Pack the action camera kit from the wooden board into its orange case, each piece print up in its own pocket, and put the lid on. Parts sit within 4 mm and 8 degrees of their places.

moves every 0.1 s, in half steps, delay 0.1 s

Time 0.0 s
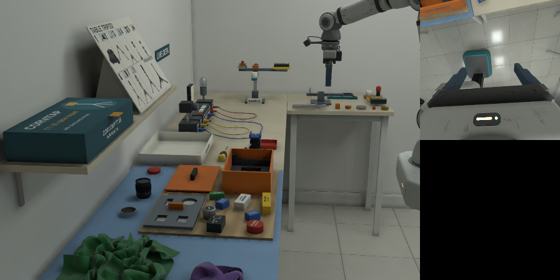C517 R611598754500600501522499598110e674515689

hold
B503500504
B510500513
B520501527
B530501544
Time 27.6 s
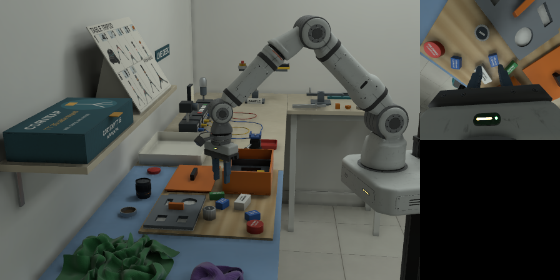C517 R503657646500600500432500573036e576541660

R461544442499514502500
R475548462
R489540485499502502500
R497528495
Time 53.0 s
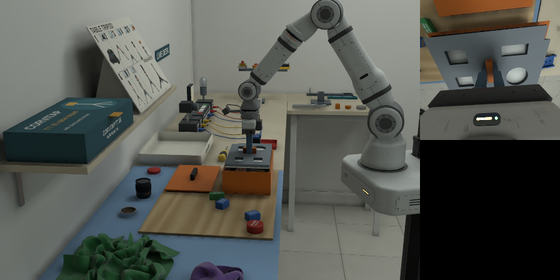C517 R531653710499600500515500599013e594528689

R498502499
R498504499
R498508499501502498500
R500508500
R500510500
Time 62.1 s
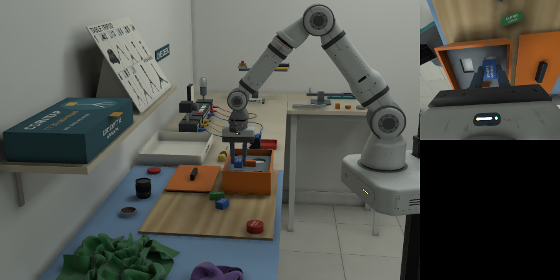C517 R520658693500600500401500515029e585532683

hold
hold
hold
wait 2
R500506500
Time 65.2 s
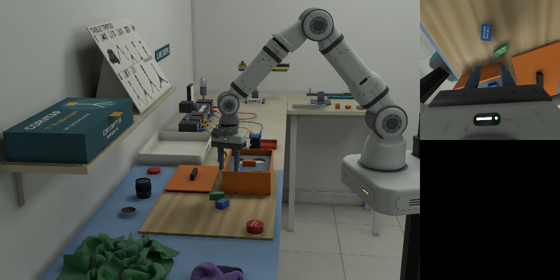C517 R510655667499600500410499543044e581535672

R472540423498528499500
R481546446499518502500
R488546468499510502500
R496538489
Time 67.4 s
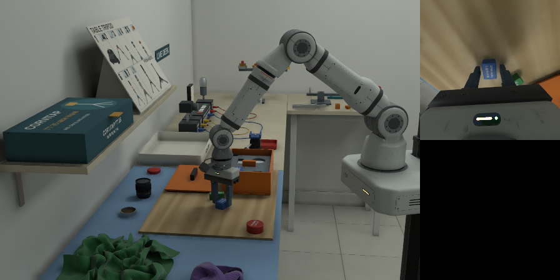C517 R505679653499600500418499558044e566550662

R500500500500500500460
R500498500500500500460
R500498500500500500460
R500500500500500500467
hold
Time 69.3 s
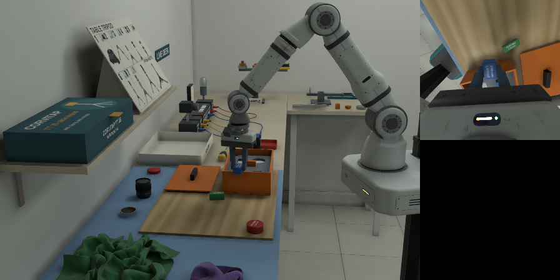C517 R521654672499600500406500534029e588530673

R565504578500474500500
R554514563500482500500
R537528546501490498500
R520532526
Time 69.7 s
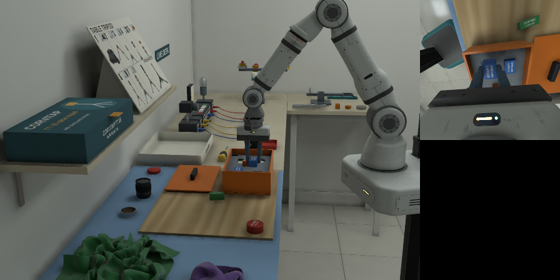C517 R534655688499600499401499517029e595526680

R508528509
R502518501
hold
hold
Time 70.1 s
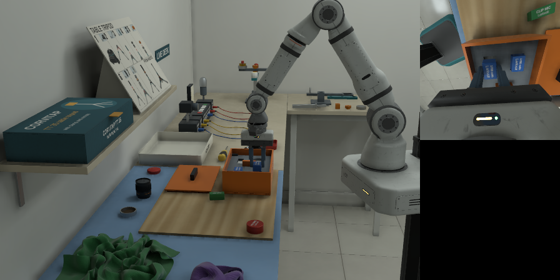C517 R537660691500600500401500515029e593527682

hold
hold
R500500500
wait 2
R500502500
R499506502500500503500
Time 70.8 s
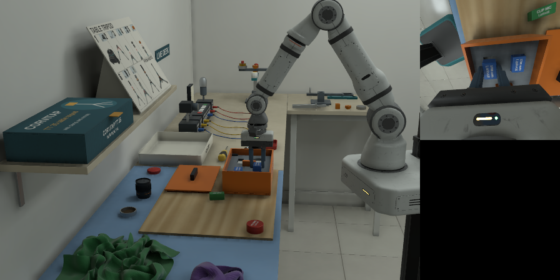C517 R537661691500600500401500515029e592527682

R497508500
R498508499
R498510499
R500512500
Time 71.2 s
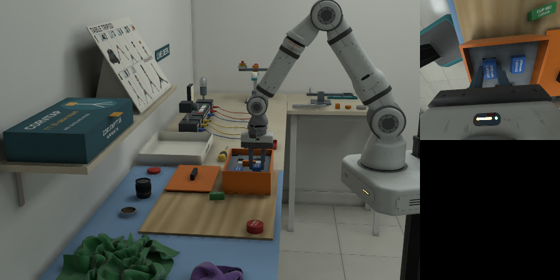C517 R537662691499600500401499515029e591528682

R502512501
R502512501
R500512500
R500512500
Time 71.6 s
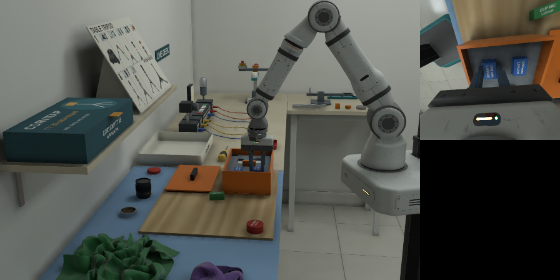C517 R537665691499600500401499515029e590529682

hold
hold
R500502500500500500537
hold
R500500500
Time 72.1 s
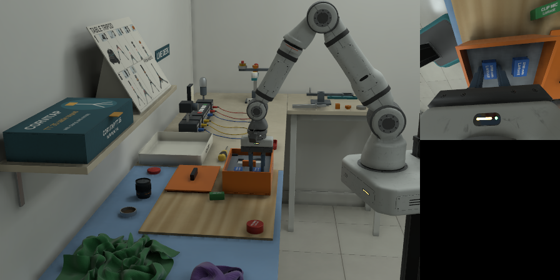C517 R537666691499600500401499515029e589530682

R500498500
R500486500
R501476498
R499460492
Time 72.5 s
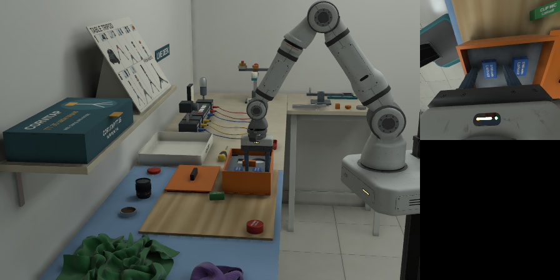C517 R536664691499600500401499515064e589529682

R500448479498500499500
R495454451498506499500
R493470423500512500500
R490488401500522500500
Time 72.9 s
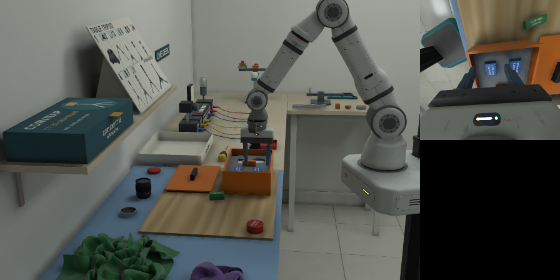C517 R536656684499600500402499518066e595526679

R491496391498530499500
R491500389498534499500
R492500387500536500500
R492500387500538500500
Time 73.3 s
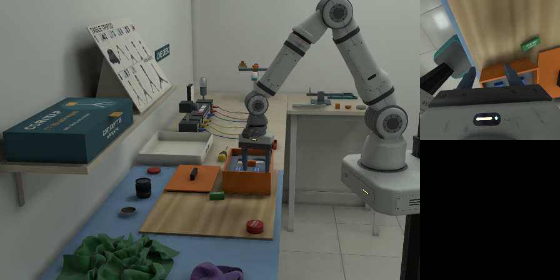C517 R534655662500600500407500538066e595526670

R492500387498538499500
R489500387498538499500
R489500387500536500500
R491504389499536502500
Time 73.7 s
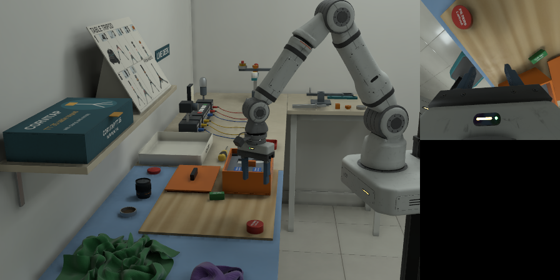C517 R532655639500600500421500561066e593528659

R492512390499536502500
R490526396497532500500
R491538404498524499500
R494548431500514500500
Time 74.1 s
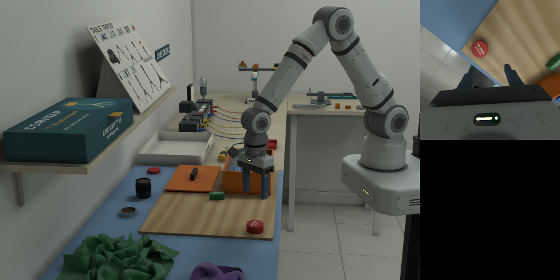C517 R530658617499600500437500577066e590532648

R497548458500506500500
R499540483
R498528496
R500514500
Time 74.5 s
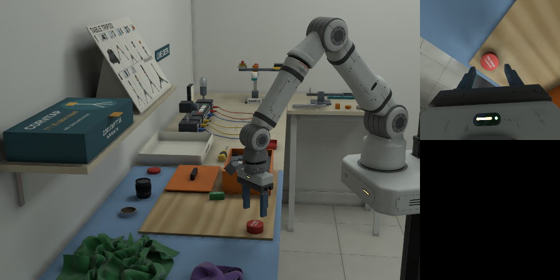C517 R529667609500600500440500580066e584539640

hold
hold
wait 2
R500506500
R500512500500502500500
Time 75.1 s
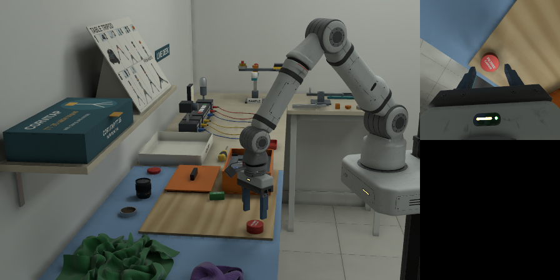C517 R529668609500600500440500580066e583540640

R500524500
R502534501
R502540501
R500536500
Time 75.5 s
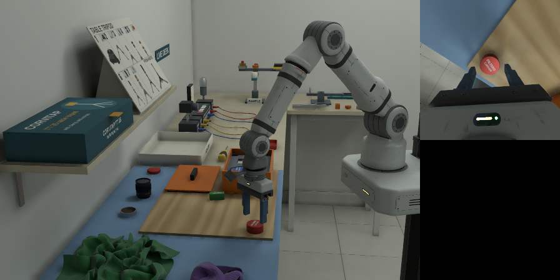C517 R529673609500600500441500581066e581543639

R500526500
R500516500
hold
hold
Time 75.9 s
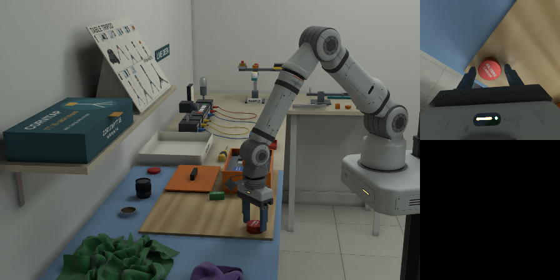C517 R529678609500600500441500581066e579546637

hold
R501500498499500502460
R500500500500500500460
R500500500500500500460
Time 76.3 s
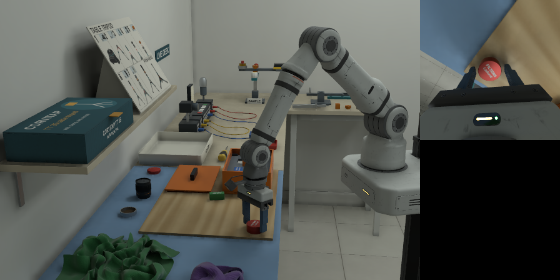C517 R529679609499600499441500581062e579546637

R500500500500500500460
R500500500500500500490
R500500500500500500490
R500494500500500500490
R502484501500500500490
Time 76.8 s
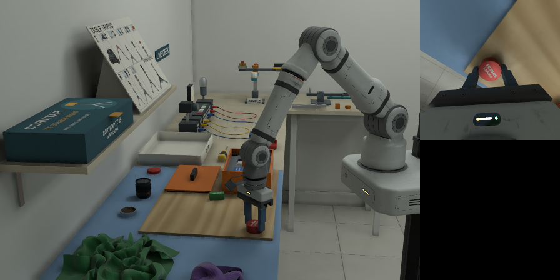C517 R529679609500600499441500581050e578546637

R502466507
R502448515
R504434535
R506428561
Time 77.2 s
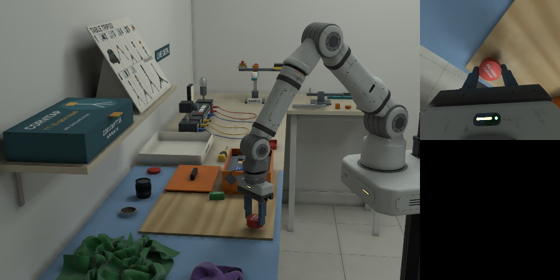C517 R529673610500600499441500581050e581542639

R507434583
R509444596
R510458601
R509466606
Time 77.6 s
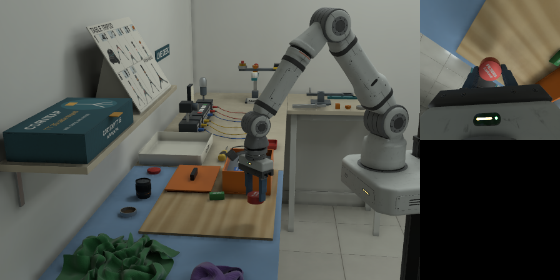C517 R531660625500600499441501581050e589532651

R510474610
R512482611
R512490611
R509494611
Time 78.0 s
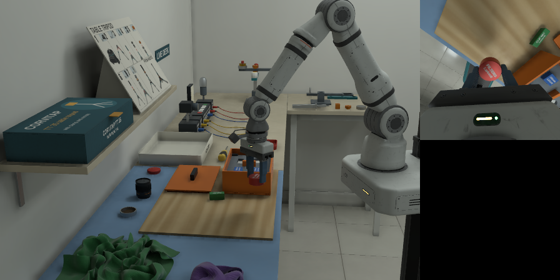C517 R533654648500600499441501581050e595527662

R509498611
R509498611
R511500613
R511500613
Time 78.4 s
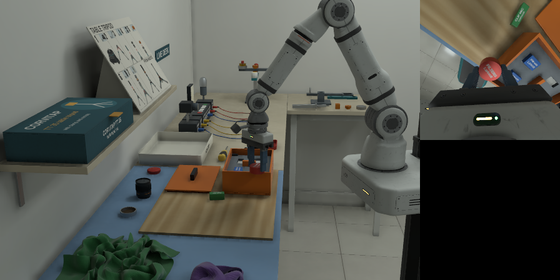C517 R535653670500600499441500581050e597525672

R509500611
R509500611
R509500611
R509500611
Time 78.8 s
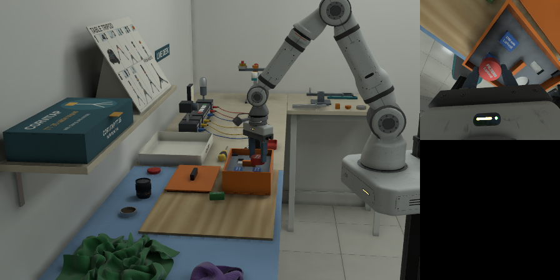C517 R538653693500600499441500581050e598524682

R509502609
R509504606
R509514590
R506528566
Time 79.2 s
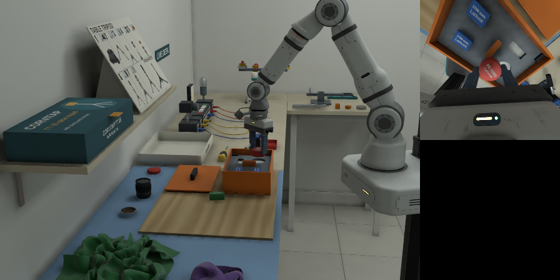C517 R540654715500600499441500581050e598526692

R503534537
R500530516
R500518503
hold
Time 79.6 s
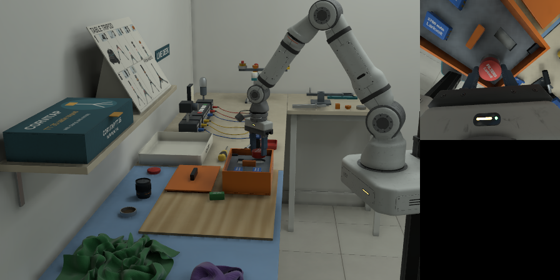C517 R541660725500600500441500580050e595529698

hold
R500500500
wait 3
R500504500
R500508500
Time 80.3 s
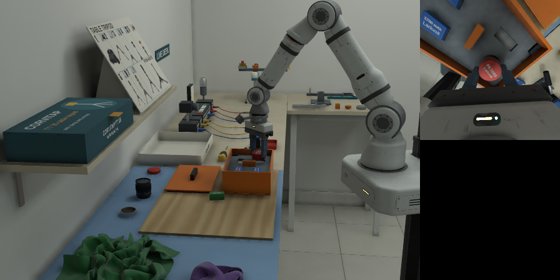C517 R541661725500600500441500581050e594530698

R500512500
R500512500
R500512500
R500512500
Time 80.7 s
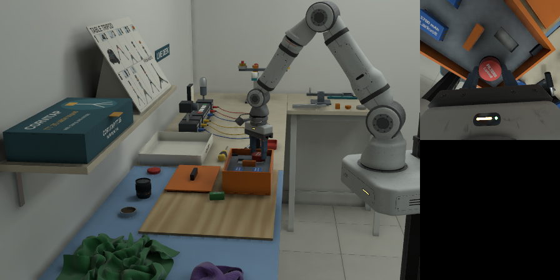C517 R541663725500600500441500581050e593531699

R500512500
R500512500
hold
R500502500
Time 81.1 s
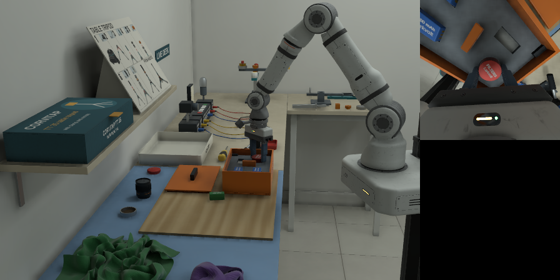C517 R541666725500600500441500581050e591532700

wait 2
R500500500500500500510
R500498500500500500509
hold
R500496500
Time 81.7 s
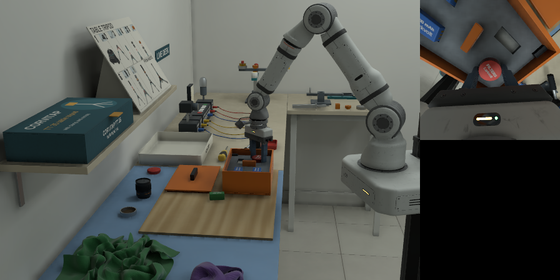C517 R541666725500600500441500581056e591532700

R500488500
R498476499
R491464486500502500500
R478460470500504500500
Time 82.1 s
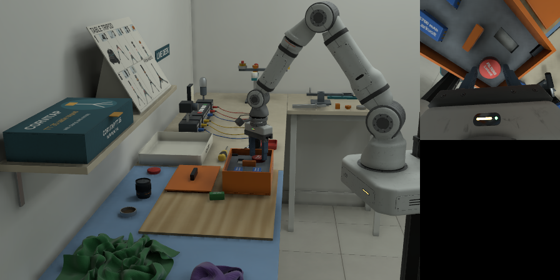C517 R541662725500600500441500581059e592531699

R459468446500512500500
R447484424500520500500
R437496411500526500500
R434500408499530502500
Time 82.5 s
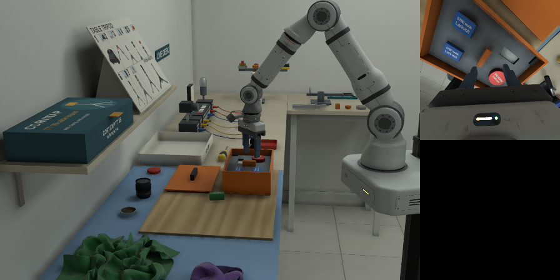C517 R532657713500600500449500586059e592529693

R433500407499534502500
R433498407499534502500
R431500406500534500500
R433500407498534499500
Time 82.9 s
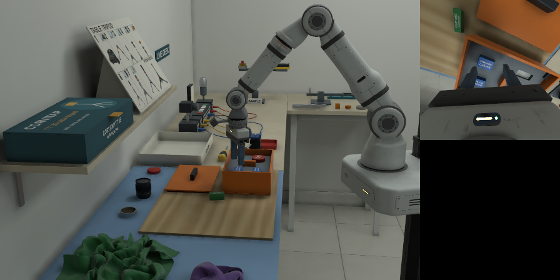C517 R518657694499600500470500595059e585533684

R436500409498532499500
R437500414499526502500
R447508427499518502500
R459520443499510502500
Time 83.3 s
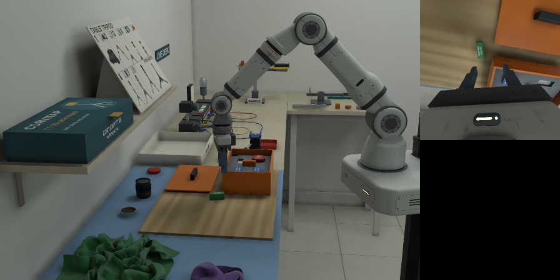C517 R505657676500600500491500600059e577538676

R477540469
R491552486
R498546499
R502530501
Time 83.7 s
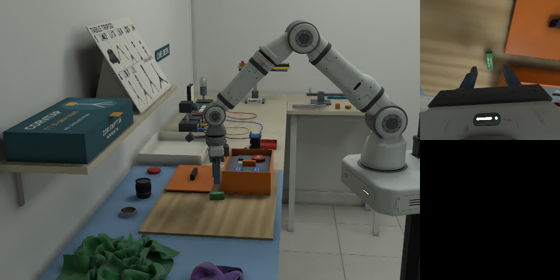C517 R500666670500600500493500600059e571544672

R502514501
hold
hold
hold
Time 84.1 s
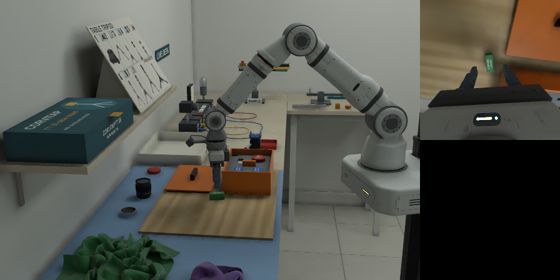C517 R500668670499600499493501600059e569546672

hold
R500504500500500500475
R501512498
R501524498501500498500
R500534497
R500536497
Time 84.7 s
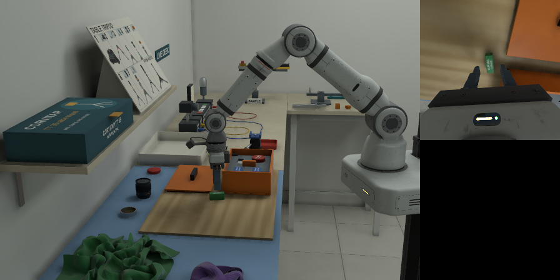C517 R501671670500600500493500600042e568547672

R501534498502502501500
R502524501
R500516500
R500508500
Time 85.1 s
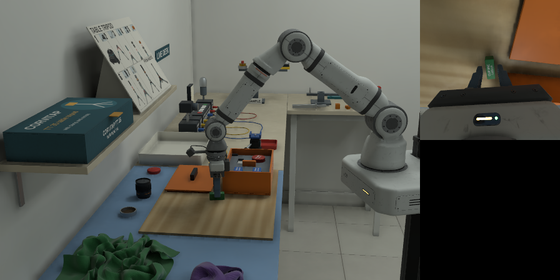C517 R501678669499600501494499600034e565551671

hold
hold
R500498500500500500466
hold
hold
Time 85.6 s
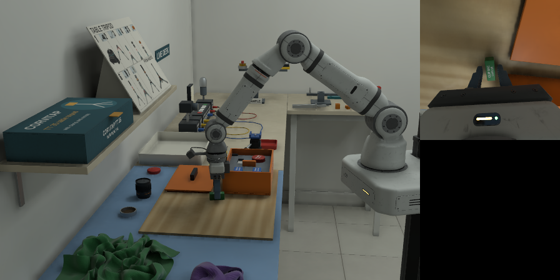C517 R500679669499600501494499600034e564552671

hold
hold
hold
hold
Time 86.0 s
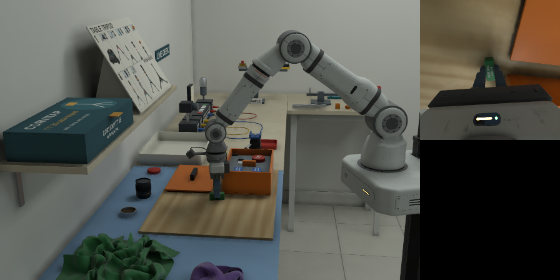C517 R500679669499600501494499600019e564552671

R502490501
R502476501
R500454500
R500434500
R499414502
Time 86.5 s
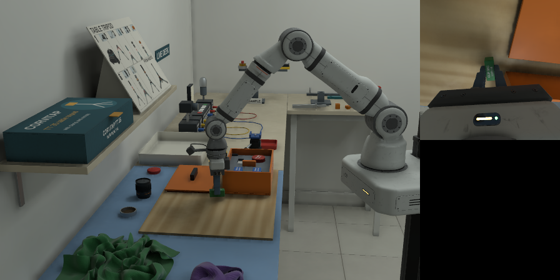C517 R501674670499600501494499600019e566549671

R503408505
R510424522498508499500
R516448540498520499500
R519472548500530500500
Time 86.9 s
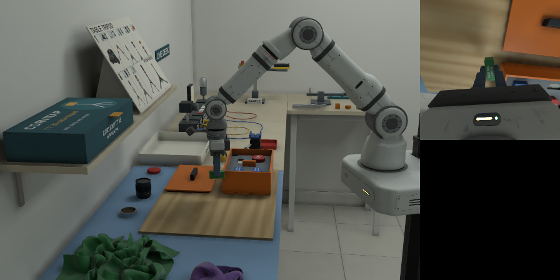C517 R501657671499600500496500600019e575540672

R520484547500536500500
R520494541500538500500
R516498540500540500500
R514500536500540500500
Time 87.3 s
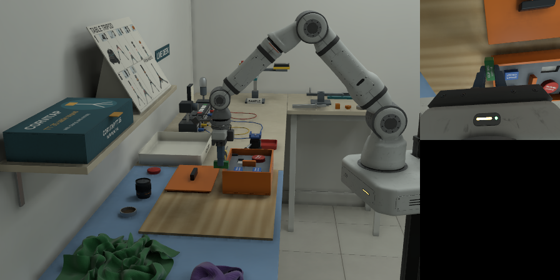C517 R505653681499600500519500598019e579537677

R515500534500540500500
R515500534500538500500
R514500536500538500500
R514498536500540500500
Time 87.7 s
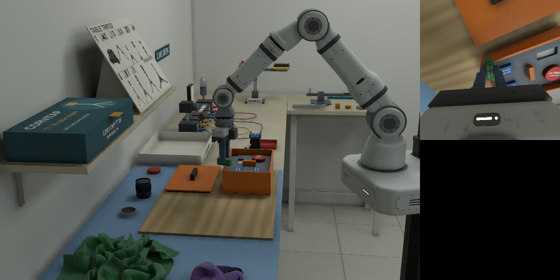C517 R508653688499600500546501589019e581536680

R515498534500540500500
R515500534500540500500
R515500534501538498500
R515500537501538498500
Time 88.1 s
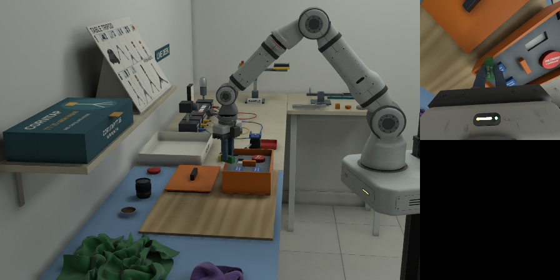C517 R511653695499600500569501573019e582535683

R514500536500540500500
R514500536500540500500
R515498534500540500500
R515498534500538500500
